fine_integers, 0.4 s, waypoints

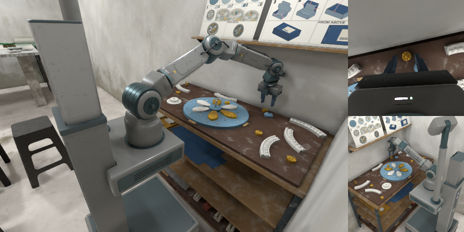R 781 -165 73, 31 -2 -95, -8 -100 0, 48. Base. Camera -199 -502 458, 55 68 -49, 78 -62 2
78112,-16513,7335,30910,-1320,4905,4795,0,0,0

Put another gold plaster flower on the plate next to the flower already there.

78178,-16531,3363,30908,-1320,4913,4795,-2,1,1
